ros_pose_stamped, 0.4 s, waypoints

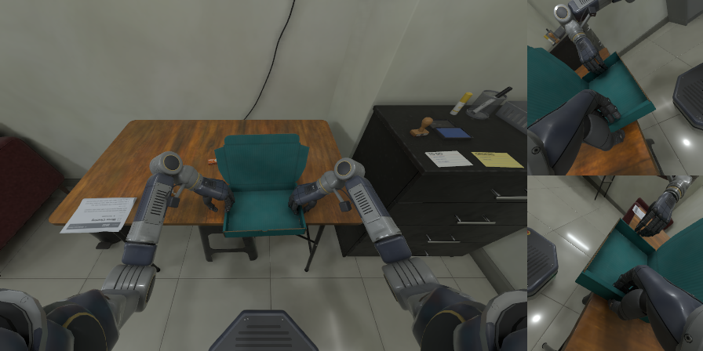R 485 -139 20, 1 1 -100, 0 100 1, 4, tips 15 41 123, 21 60 125, 4 61 125, -13 62 121, -27 62 109. L 471 151 61, -3 -2 -100, -9 100 -2, 22, tips 15 -28 124, 21 -65 125, 4 -65 125, -12 -66 121, -27 -68 109. Base. Head 0 48. Camera 108 0 639, 67 0 -74, 0 -100 0
right_pose: {position: {x: 0.4853, y: -0.1393, z: 0.0204}, orientation: {x: -0.001, y: 1.000, z: 0.004, w: 0.003}}
right_gripper: {position: 0.0041}
right_thumb: {thumb_x: 0.0154, thumb_y: 0.0414, thumb_z: 0.1229}
right_index: {index_x: 0.0211, index_y: 0.0599, index_z: 0.1246}
right_middle: {middle_x: 0.0037, middle_y: 0.0611, middle_z: 0.1249}
right_ring: {ring_x: -0.0129, ring_y: 0.0618, ring_z: 0.1212}
right_little: {little_x: -0.0268, little_y: 0.0623, little_z: 0.1089}
left_pose: {position: {x: 0.4712, y: 0.1506, z: 0.0609}, orientation: {x: 0.044, y: -0.999, z: 0.010, w: 0.017}}
left_gripper: {position: 0.0220}
left_thumb: {thumb_x: 0.0146, thumb_y: -0.0282, thumb_z: 0.1243}
left_index: {index_x: 0.0209, index_y: -0.0651, index_z: 0.1252}
left_middle: {middle_x: 0.0039, middle_y: -0.0653, middle_z: 0.1255}
left_ring: {ring_x: -0.0121, ring_y: -0.0656, ring_z: 0.1214}
left_little: {little_x: -0.0275, little_y: -0.0677, little_z: 0.1087}
base: {forward: 0.0000, left: 0.0000, turn_left: 0.000}
head: {pan: 0.001, tilt: 0.838}

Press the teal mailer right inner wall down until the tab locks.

right_pose: {position: {x: 0.4857, y: -0.1380, z: 0.0193}, orientation: {x: 0.004, y: 1.000, z: 0.031, w: 0.001}}
right_gripper: {position: 0.0057}
right_thumb: {thumb_x: 0.0153, thumb_y: 0.0397, thumb_z: 0.1230}
right_index: {index_x: 0.0208, index_y: 0.0618, index_z: 0.1246}
right_middle: {middle_x: 0.0040, middle_y: 0.0629, middle_z: 0.1249}
right_ring: {ring_x: -0.0127, ring_y: 0.0636, ring_z: 0.1212}
right_little: {little_x: -0.0269, little_y: 0.0639, little_z: 0.1090}
left_pose: {position: {x: 0.4714, y: 0.1507, z: 0.0506}, orientation: {x: 0.045, y: -0.999, z: 0.002, w: 0.025}}
left_gripper: {position: 0.0284}
left_thumb: {thumb_x: 0.0148, thumb_y: -0.0289, thumb_z: 0.1239}
left_index: {index_x: 0.0209, index_y: -0.0650, index_z: 0.1258}
left_middle: {middle_x: 0.0029, middle_y: -0.0783, middle_z: 0.1295}
left_ring: {ring_x: -0.0121, ring_y: -0.0660, ring_z: 0.1206}
left_little: {little_x: -0.0274, little_y: -0.0671, little_z: 0.1087}
head: {pan: -0.002, tilt: 0.839}
